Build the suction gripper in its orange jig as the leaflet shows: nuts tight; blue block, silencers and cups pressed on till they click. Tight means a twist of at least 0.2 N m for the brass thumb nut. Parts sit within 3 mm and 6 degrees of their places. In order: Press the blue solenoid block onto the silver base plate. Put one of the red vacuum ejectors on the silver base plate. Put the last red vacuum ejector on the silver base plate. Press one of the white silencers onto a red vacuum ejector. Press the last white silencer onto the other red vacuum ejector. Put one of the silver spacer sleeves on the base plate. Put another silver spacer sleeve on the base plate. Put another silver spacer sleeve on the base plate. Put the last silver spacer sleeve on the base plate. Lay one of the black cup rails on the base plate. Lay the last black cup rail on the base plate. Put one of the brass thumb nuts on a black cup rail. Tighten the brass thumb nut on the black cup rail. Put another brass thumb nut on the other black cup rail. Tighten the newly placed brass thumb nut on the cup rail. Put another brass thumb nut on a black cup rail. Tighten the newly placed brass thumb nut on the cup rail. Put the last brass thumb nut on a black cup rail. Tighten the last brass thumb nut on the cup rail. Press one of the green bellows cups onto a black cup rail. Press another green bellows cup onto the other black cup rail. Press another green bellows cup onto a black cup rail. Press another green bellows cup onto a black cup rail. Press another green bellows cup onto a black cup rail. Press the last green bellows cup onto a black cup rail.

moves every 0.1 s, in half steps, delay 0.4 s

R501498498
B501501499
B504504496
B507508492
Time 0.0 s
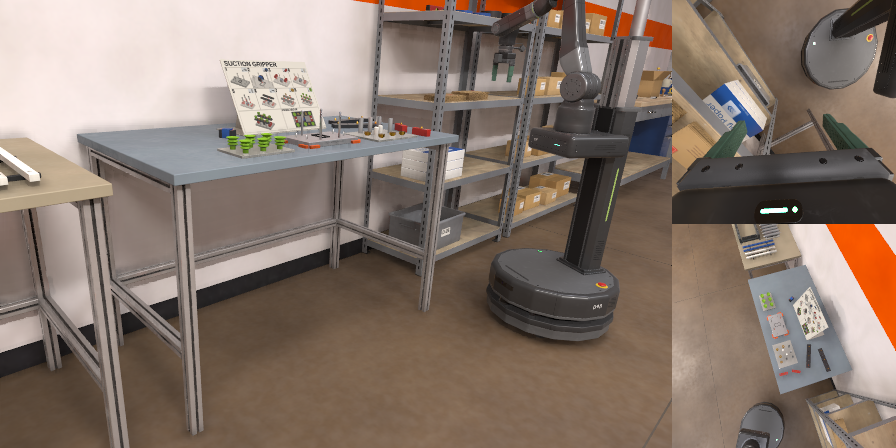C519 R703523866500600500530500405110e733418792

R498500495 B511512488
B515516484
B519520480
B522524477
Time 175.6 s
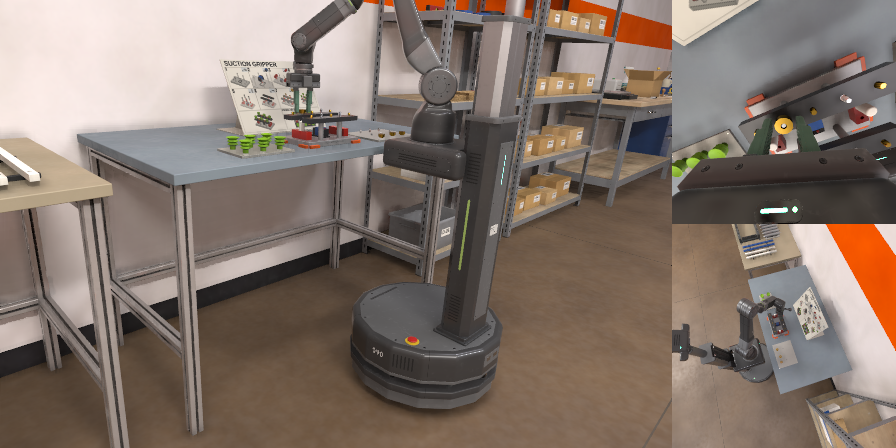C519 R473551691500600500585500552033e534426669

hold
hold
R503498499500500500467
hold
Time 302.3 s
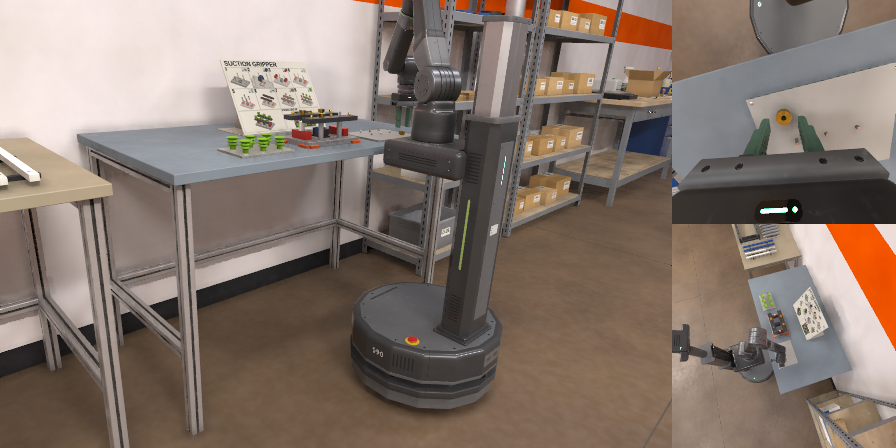C519 R570567742500600500418500443040e568423706

R499522497
hold
R501502498
hold
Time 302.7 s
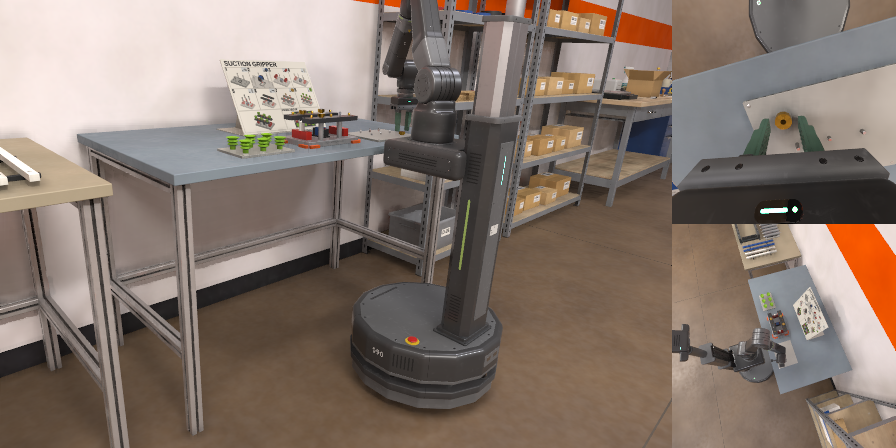C519 R570571742500600500418500443040e566425710

hold
R501498498501500498460
hold
hold
R498500499
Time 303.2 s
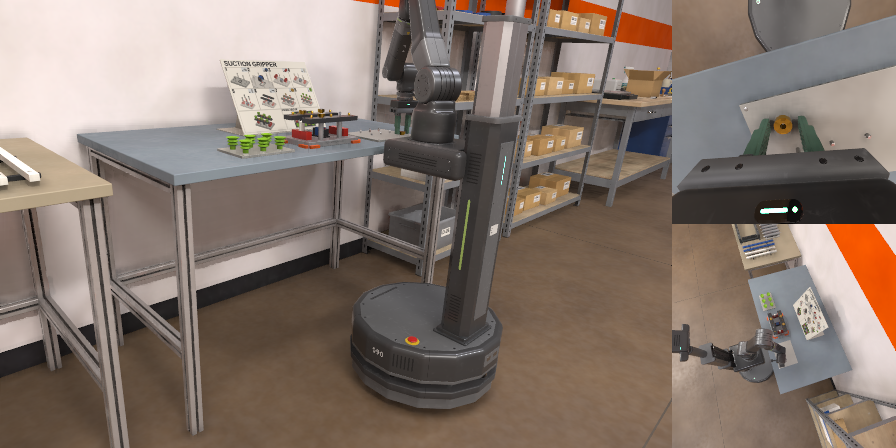C519 R570573742500600500418500443040e564427713

hold
hold
hold
hold
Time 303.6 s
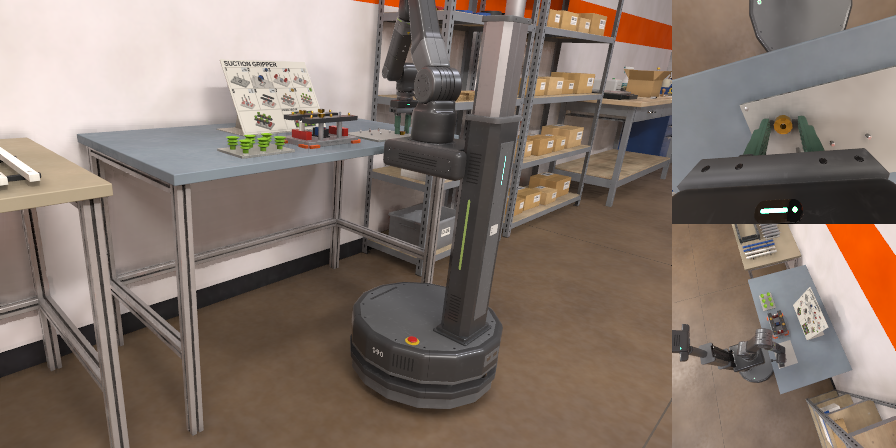C519 R570573742500600500418500443038e564427713

R501488498
R499474497
R493466492502492501500
R485464486500480500500
R474464476500464500500
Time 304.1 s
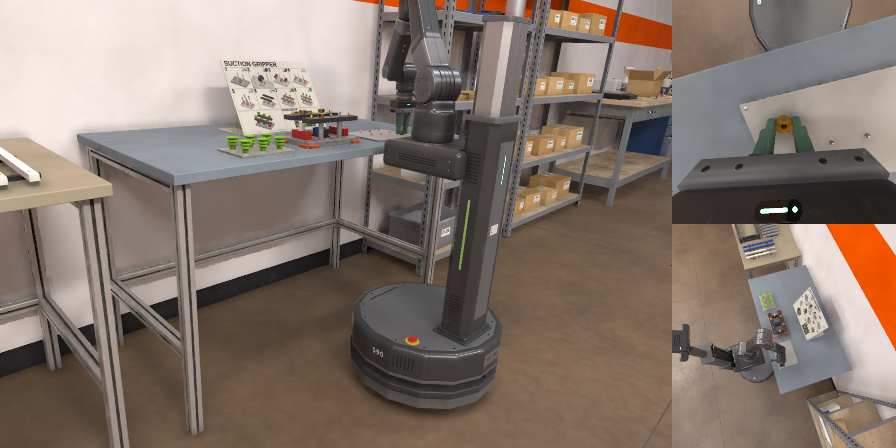C519 R570573742501600500418500443023e564427713

R462466468500450500500
R452468458500438500500
R445470453500430500500
R443472449499426502500
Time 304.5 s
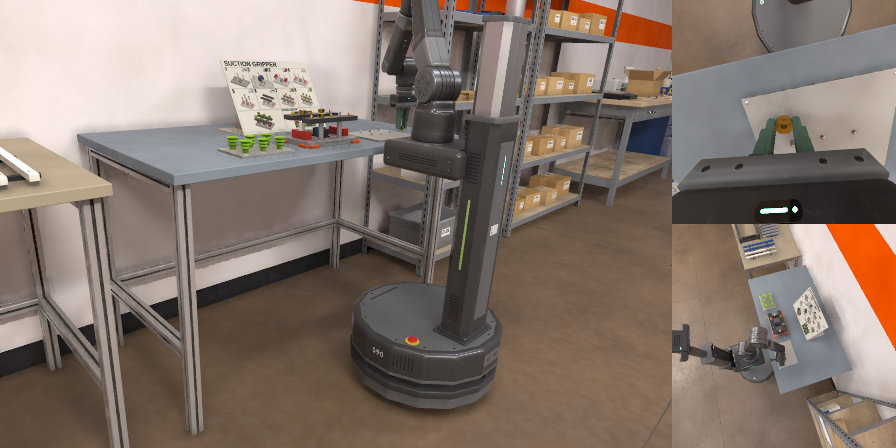C519 R568567740500600500422501437023e566423705

R442474451499424502500
R442474451497424501500
R442476451498424499500
R442476451500424500500
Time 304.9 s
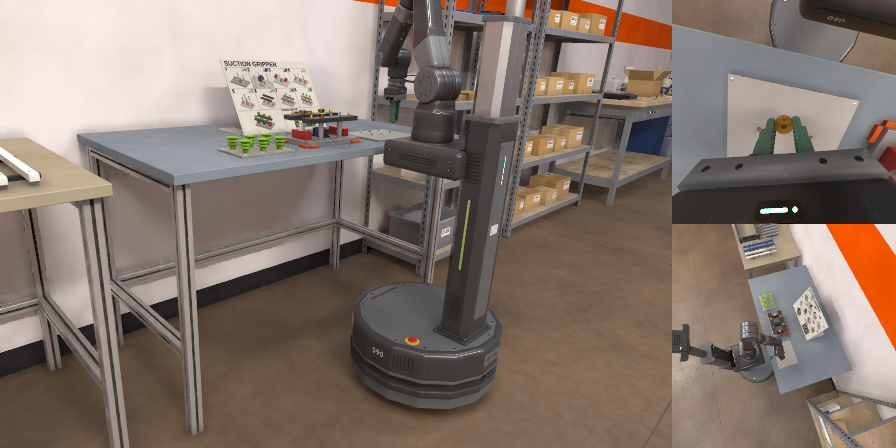C519 R558560732501600501457501410023e566418692

R442476451499424502500
R442476451497424501500
R442478451497424501500
R440478450499424502500
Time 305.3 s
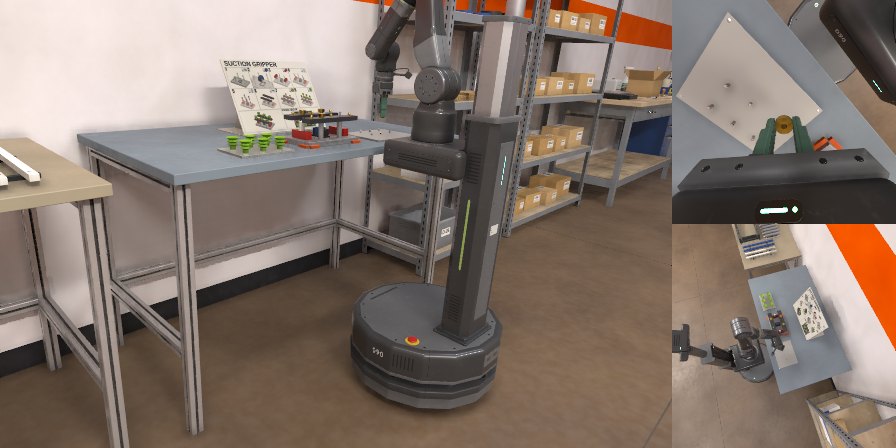C519 R546554722501600501513501401023e567416680

R440480450499424502500
R442484451499424502500
R441488453497426501500
R444490455498430499500
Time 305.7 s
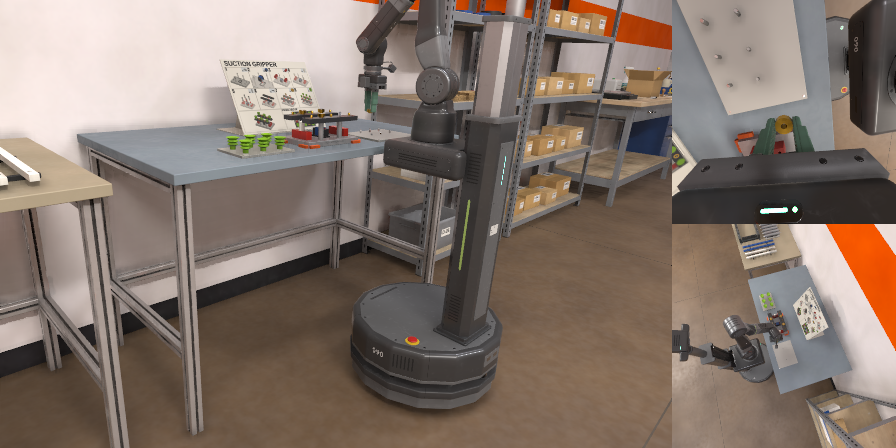C519 R533549711500600500565500424023e569414673

R448490456500434500500
R454492462499442502500
R464494469497450501500
R471496477497462501500
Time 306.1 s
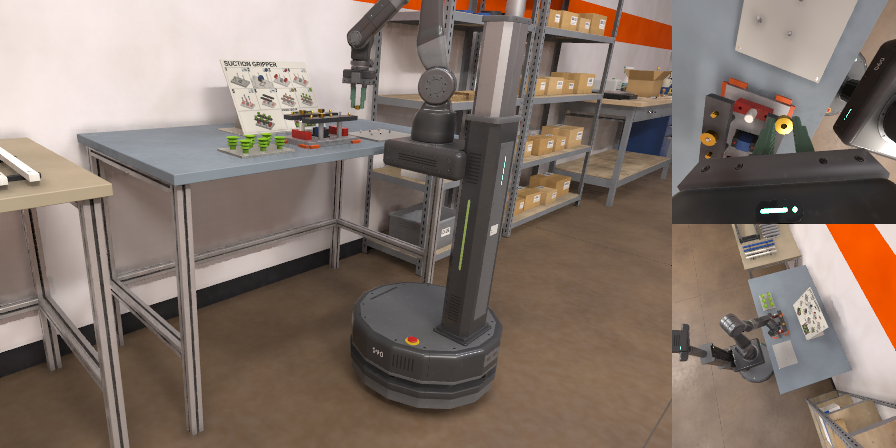C519 R520546700500600500596500471023e569414670

R478498482500472500500
R484498488500480500500
R490498493499486502500
R497500496
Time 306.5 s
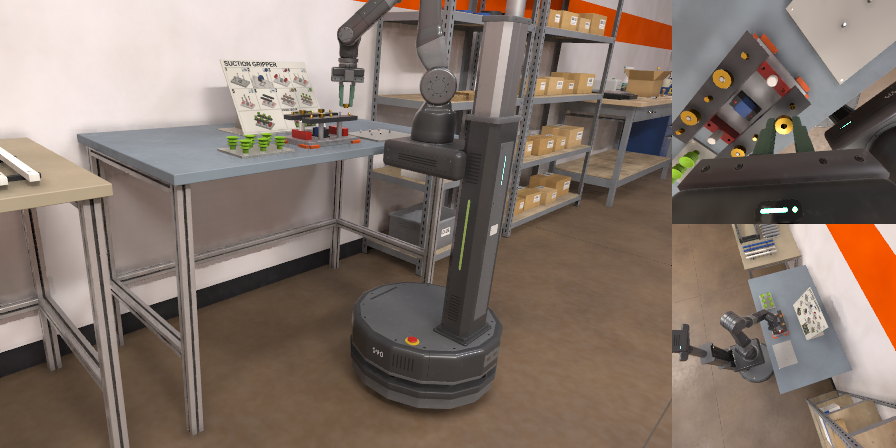C519 R510544692500600500599500516023e565415668

R499502497500498500500
R500504500
R500506500
R502508501
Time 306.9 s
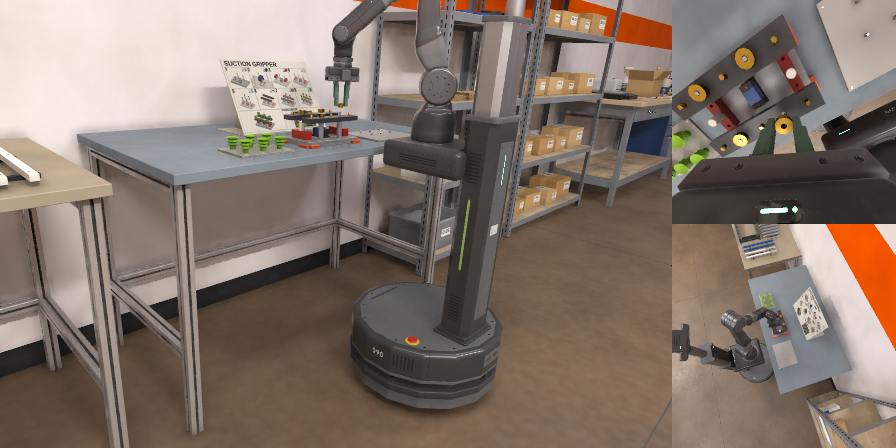C519 R506544689500600500595500532023e563415667

hold
R502502501
hold
hold
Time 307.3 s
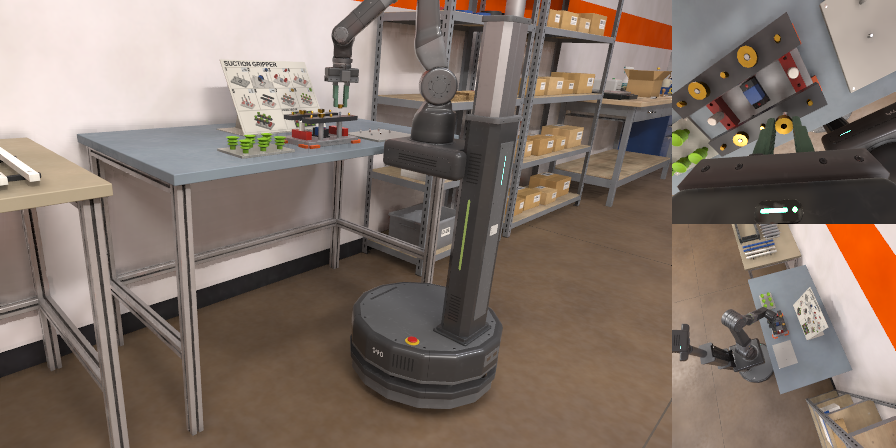C519 R506545689500600500594500533023e562415667

hold
hold
hold
R504500502
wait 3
R500500500
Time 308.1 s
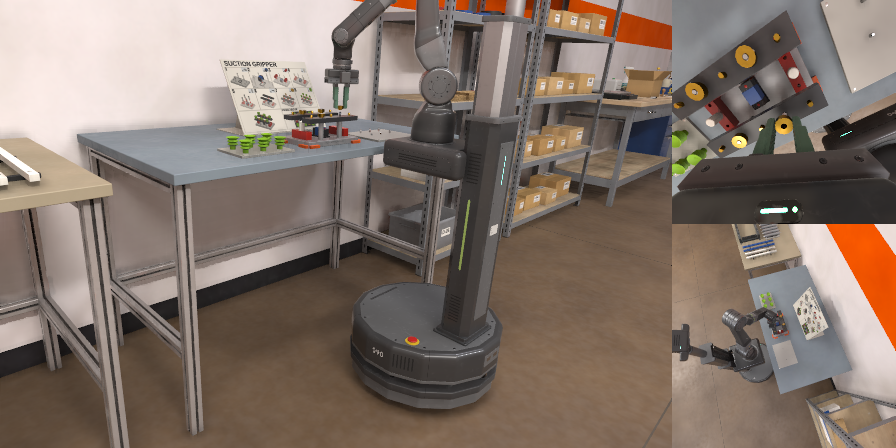C519 R506546689500600500594500533023e561416667

R502506501500498500500
R502510501
R502510501
R500510500
R500510500
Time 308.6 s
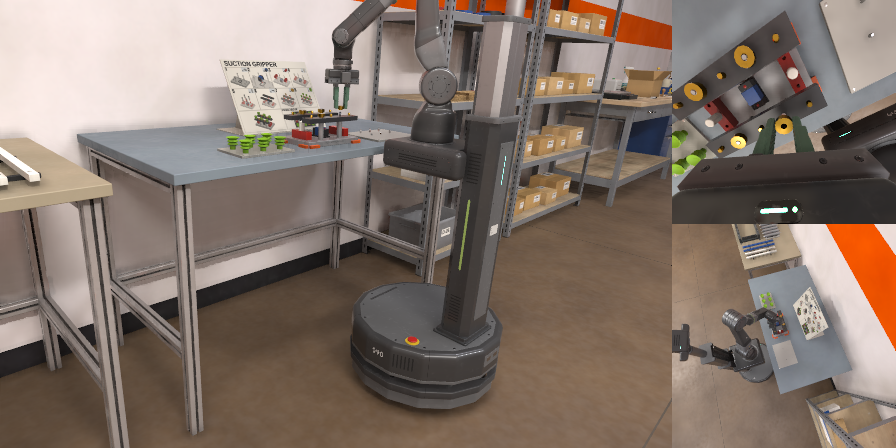C519 R506546689500600500594500533023e561416667

R502510501
R502510501
hold
hold
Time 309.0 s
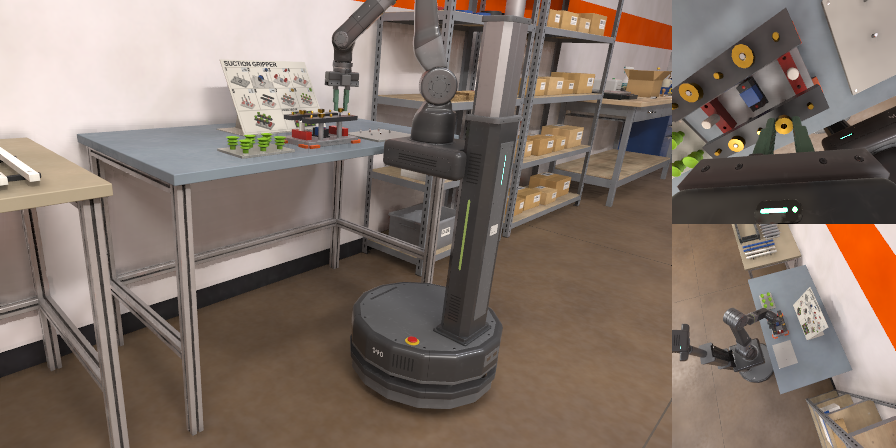C519 R506548689500600500594500534023e559416667

hold
hold
hold
hold
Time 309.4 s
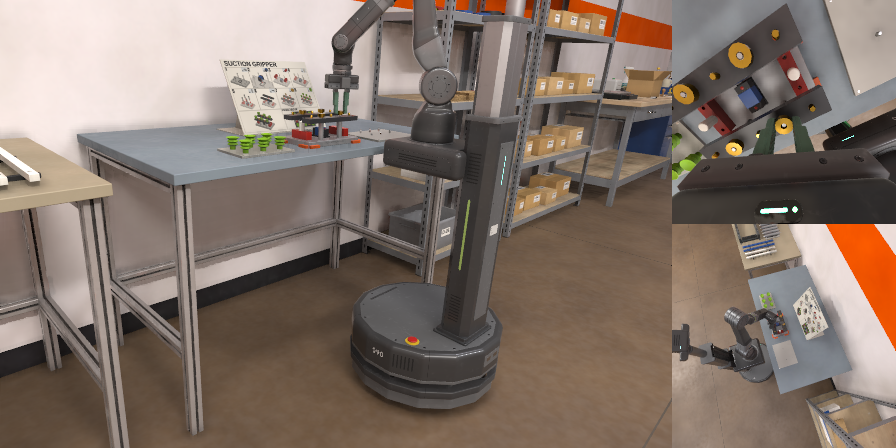C519 R506550689500600500594500534023e557417668

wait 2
R502500501500546500500
R502500501500592500500
R502500501500608500500
R502500501500608500500
R502500501500608500500
R502500501500610500500
R502500501500610500500
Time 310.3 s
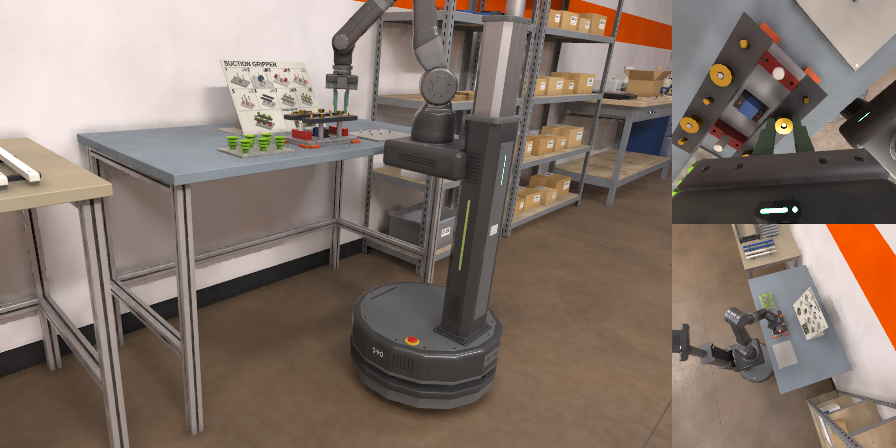C519 R506550689500600500600500490023e557417668

R502500501500608500500
R502500501500608500500
R502500501500610500500
R502500501500610500500
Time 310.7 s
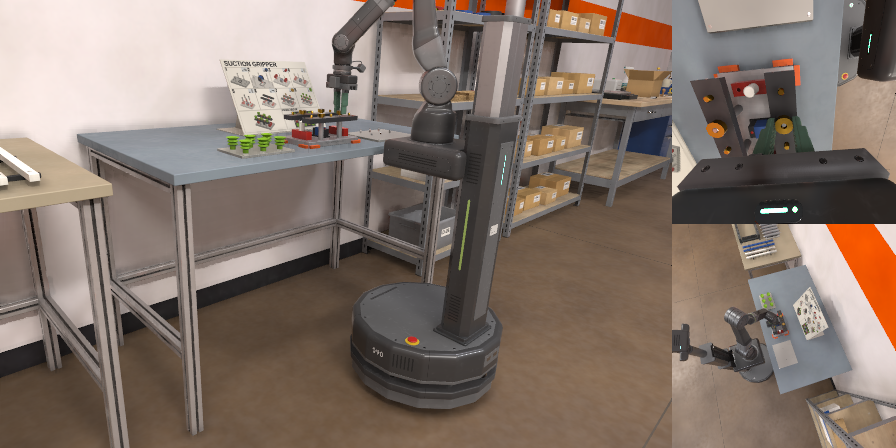C519 R506550689500600500561500421023e557417668

R502500501500610500500
R502500501500610500500
R503500499500608500500
R503500499499608502500
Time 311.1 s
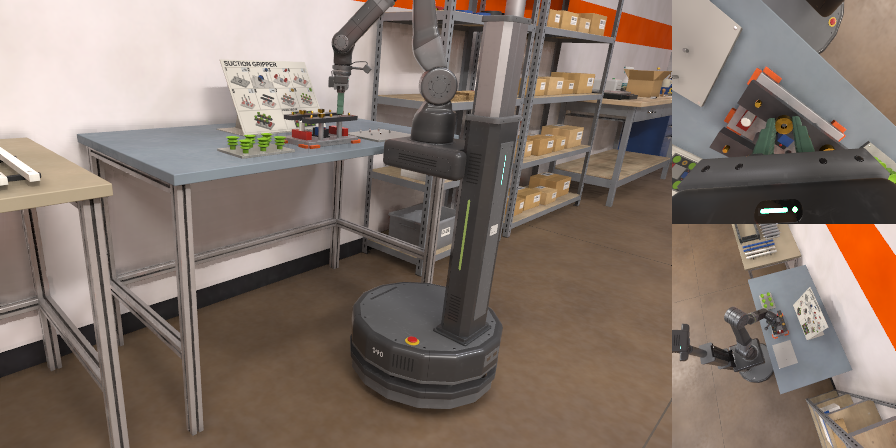C519 R506550689500600500483500401023e557417668

R503500499499610502500
R503500499500610500500
R503500499500608500500
R503500499499608502500
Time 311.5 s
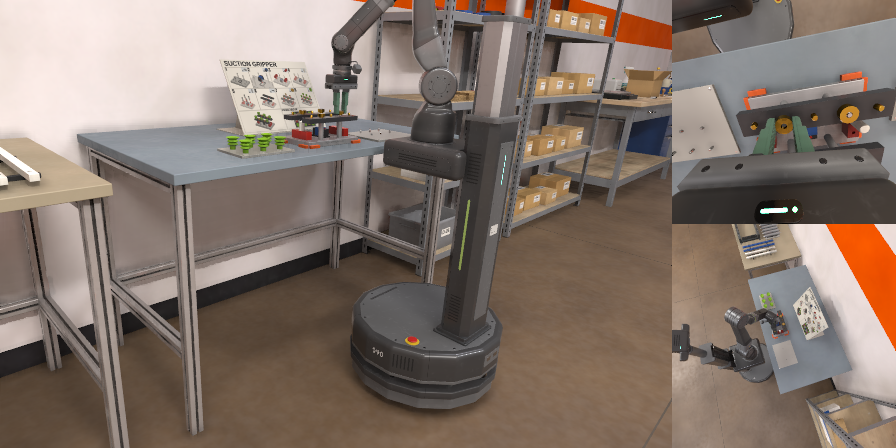C519 R506550689500600501417501445023e557417668

R503500499499610502500
R503500499500610500500
R503500499500610500500
R503500499499610502500
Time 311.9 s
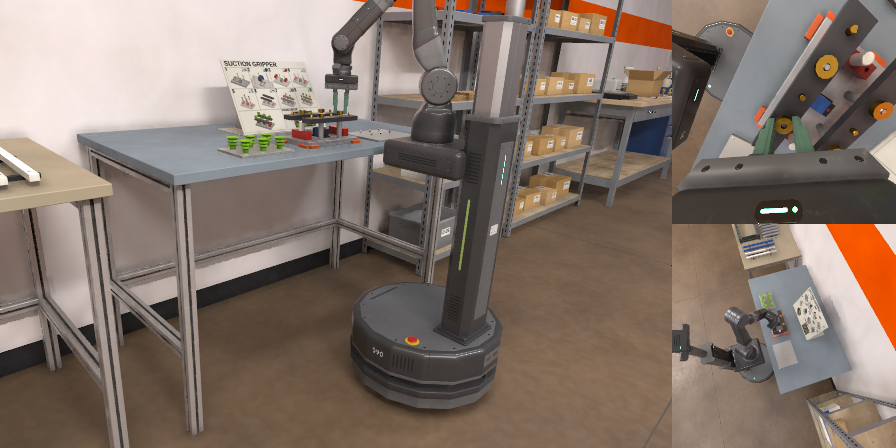C519 R506550689500600500403500523023e556417668

R503500499500602500500
R502500501500564500500
hold
hold
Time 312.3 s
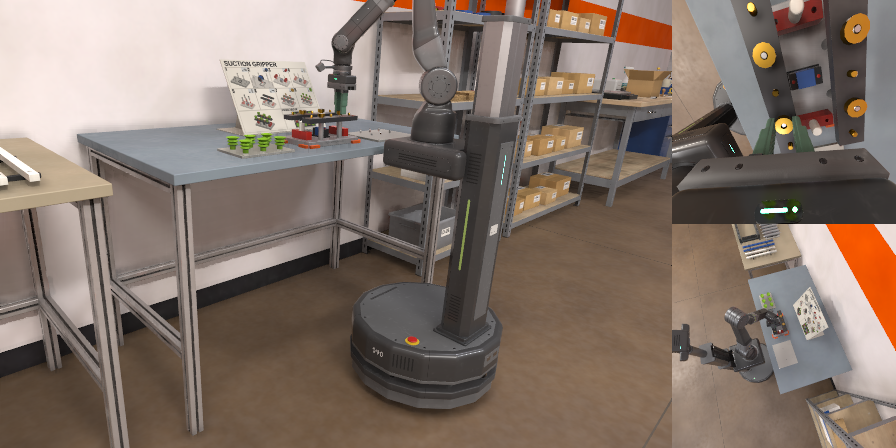C519 R506550689500600500452500588023e557417668

hold
R502500501500500500510
hold
hold
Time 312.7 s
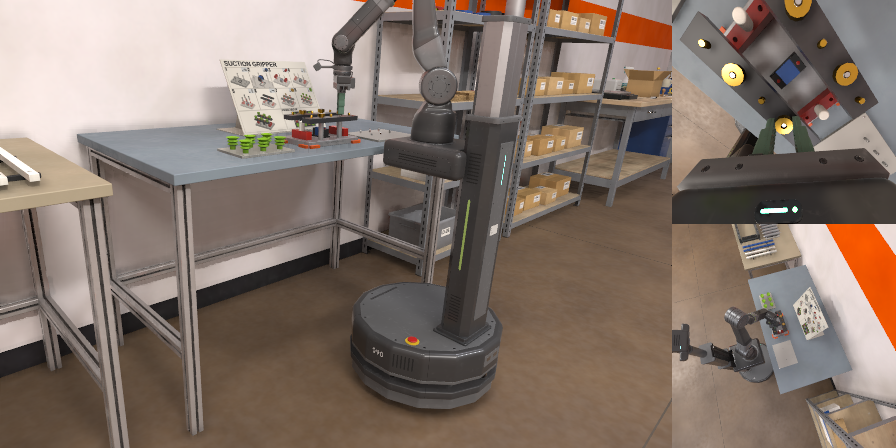C519 R506550689500600500488500599023e557417668

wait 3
R501498498500474500500
R501498498500430500500
R500500500500400500500
R502500501500392500500
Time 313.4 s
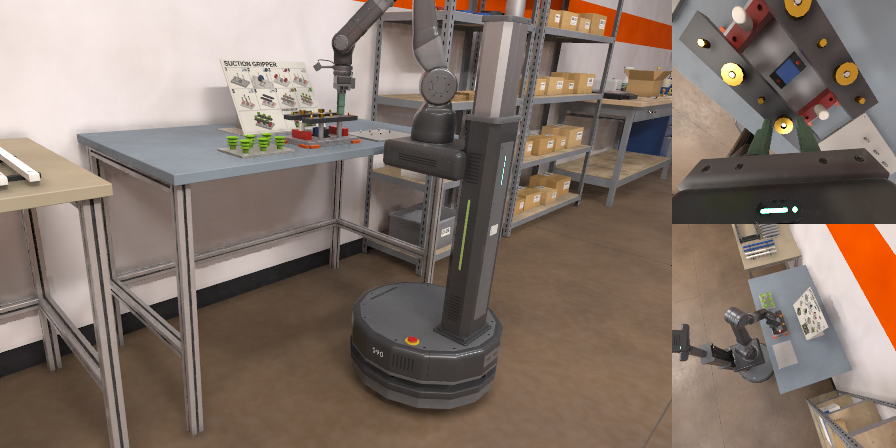C519 R507550689500600500488500599033e557417668

R502500501500390500500
R502498501500390500500
R500498500500390500500
R500500500500390500500
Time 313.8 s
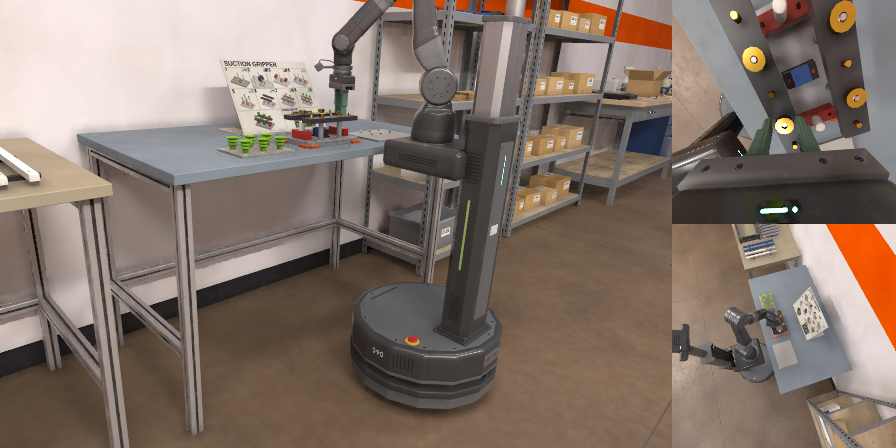C519 R506550689500600500446500584033e556417668

R502500501500388500500
R502500501500388500500
R502498501500390500500
R502498501500390500500
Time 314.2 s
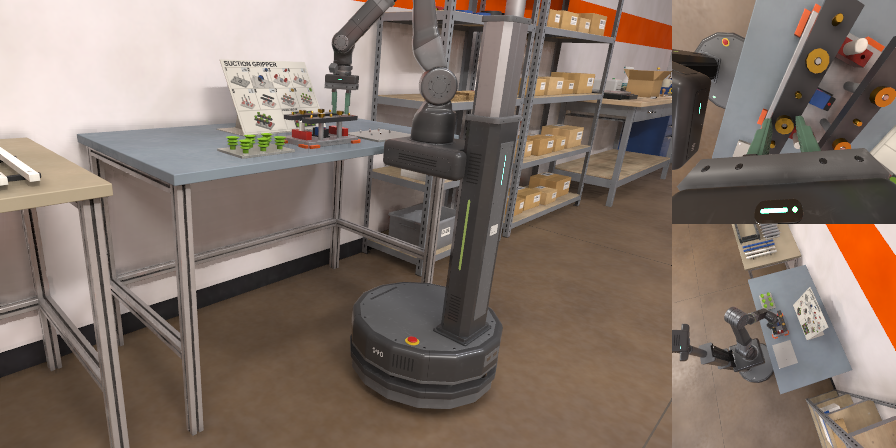C519 R506550689500600500402500518033e557417668

R500500500500390500500
R500500500500390500500
R500500500500390500500
R502498501500390500500
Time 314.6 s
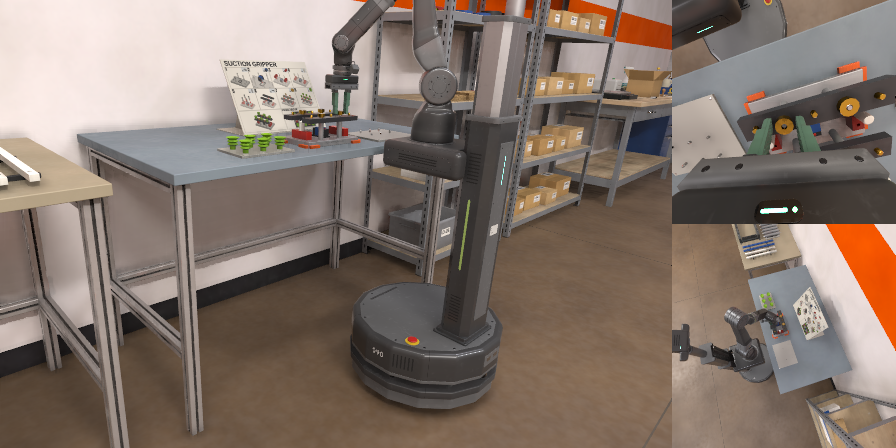C519 R507550689500600500421500439033e557417668

R502500501500388500500
R502500501502388501500
R502500501502390501500
R503498499500390500500
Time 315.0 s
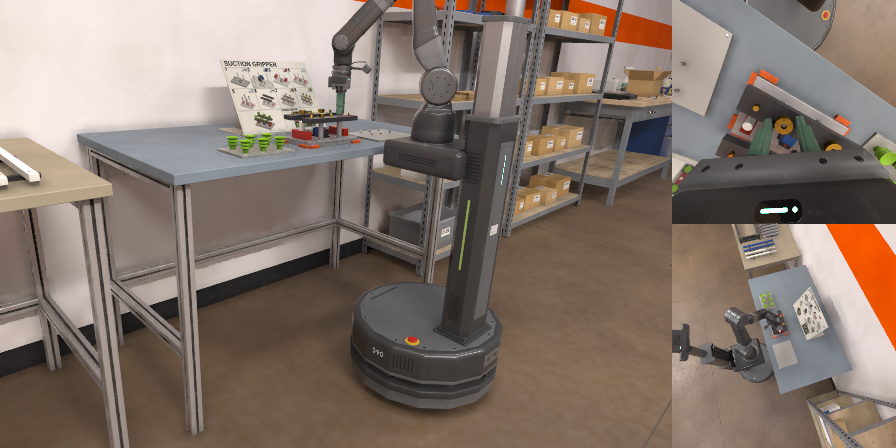C519 R506550689500600500492500400033e557417668

R501498498500390500500
R500500500500390500500
R502500501500388500500
R502500501500388500500
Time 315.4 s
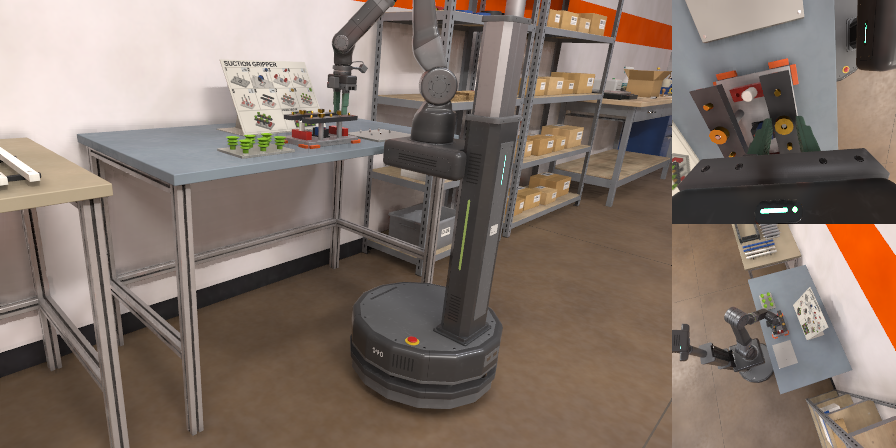C519 R506550689500600500569500427033e557417668

R502498501502390501500
R500498500502390501500
R500500500500390500500
R502500501500390500500
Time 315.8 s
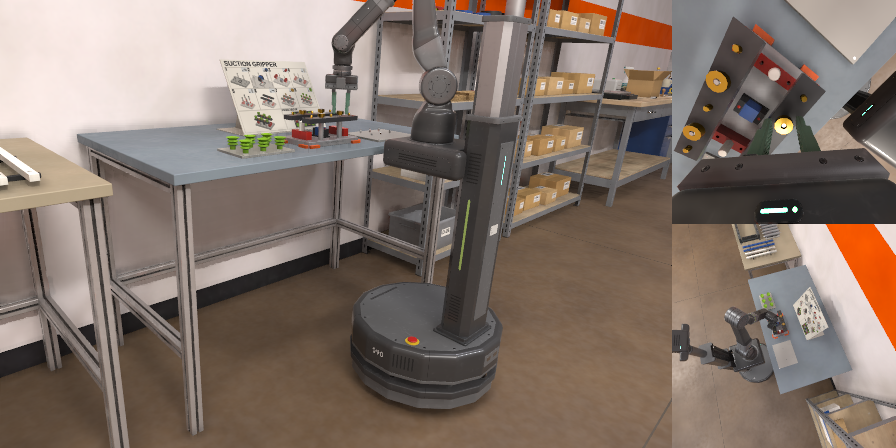C519 R506550689500600500600500502033e557417668

R502500501500414500500
R503500499500458500500
hold
hold
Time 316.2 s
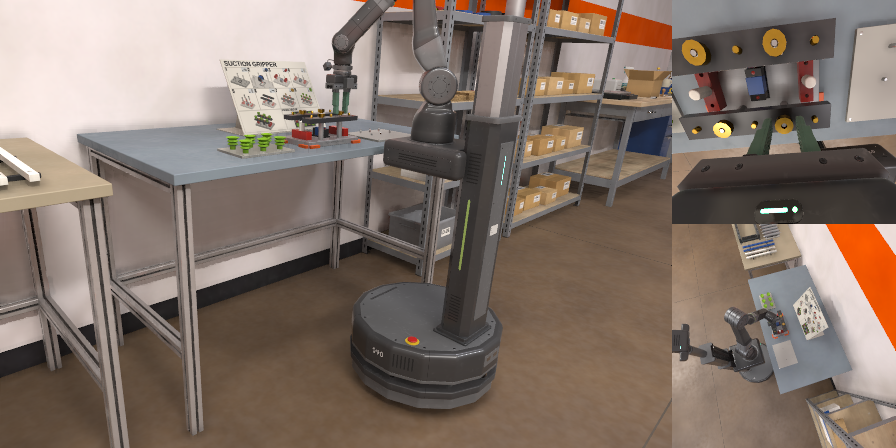C519 R506550689500600500566500575033e557417668

hold
R500498500500500500467
hold
hold
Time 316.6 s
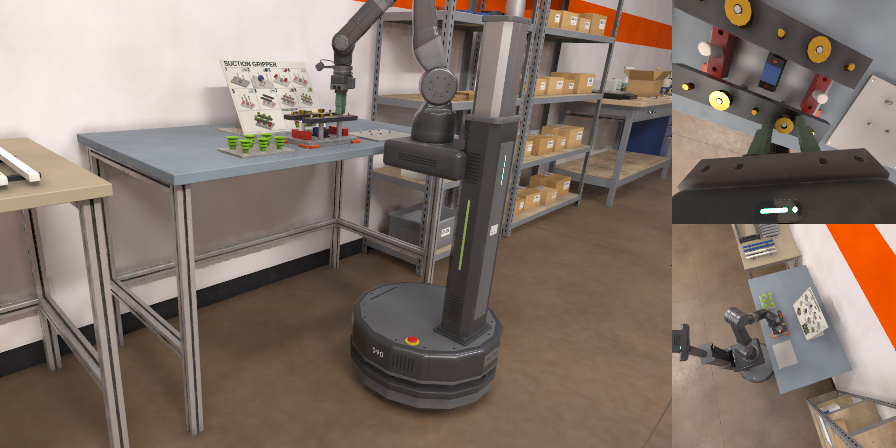C519 R507550689500600500532500595033e557417668

R502500501
hold
hold
R502500501500526500500
R502500501500570500500
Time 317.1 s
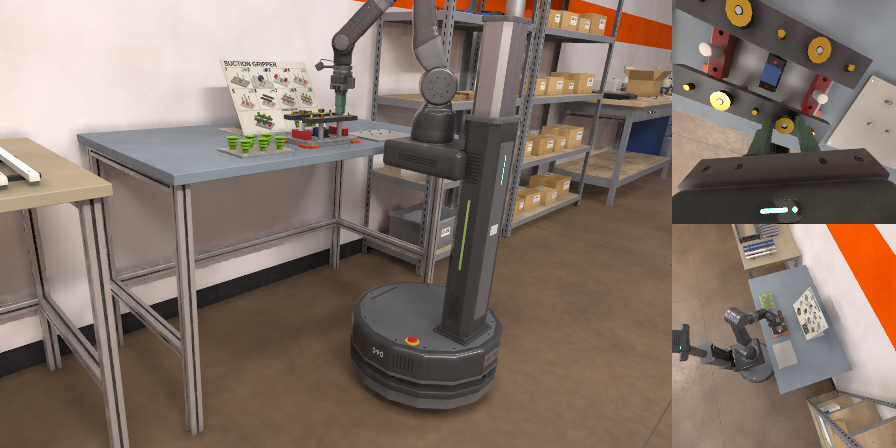C519 R506550689500600500532500595028e557417668

R502500501500600500500
R502500501500608500500
R502500501500610500500
R502500501500610500500
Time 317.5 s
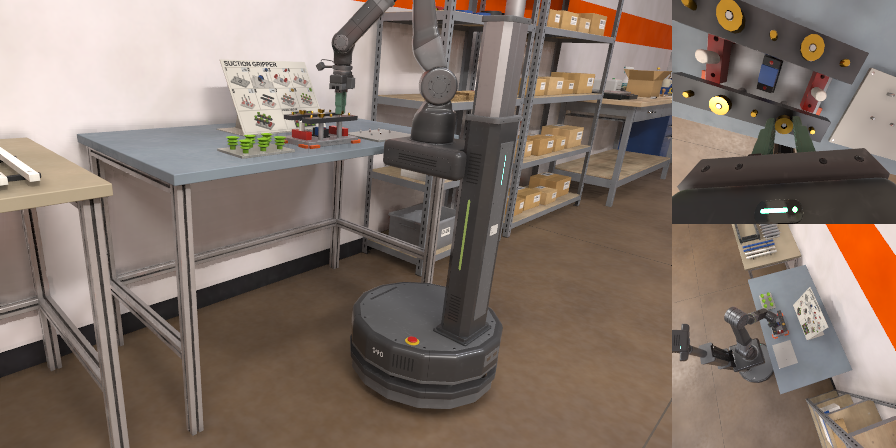C519 R506550689500600500545500589025e557417668

R502500501500610500500
R502500501500612500500
R502500501500612500500
R502500501500610500500
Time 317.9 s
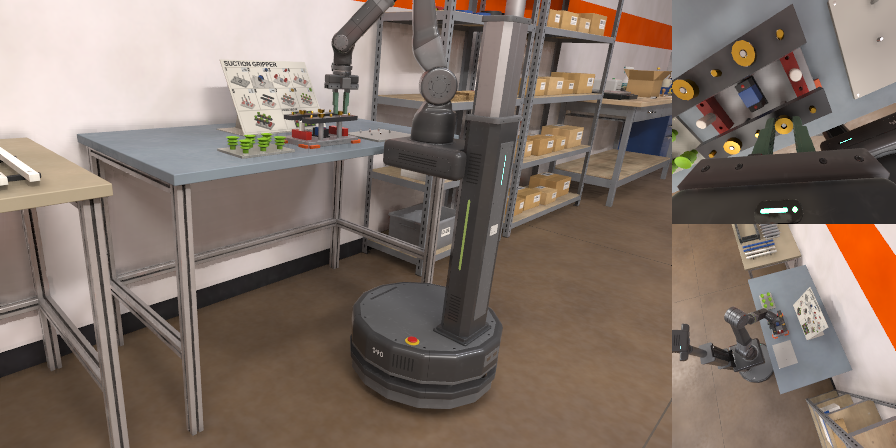C519 R506550689500600500596500528025e557417668

R502500501500610500500
R502500501500610500500
R502500501500610500500
R502500501500610500500
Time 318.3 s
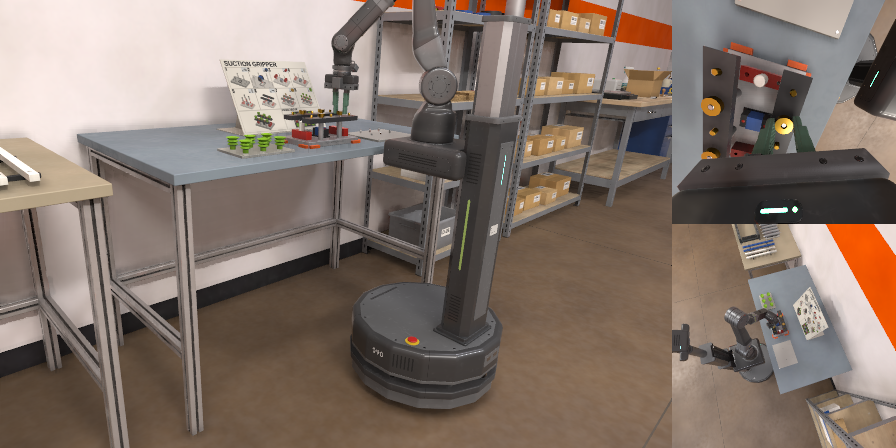C519 R506550689500600500585500448025e556417668

R502500501500612500500
R502500501500612500500
R502500501500610500500
R502500501500610500500
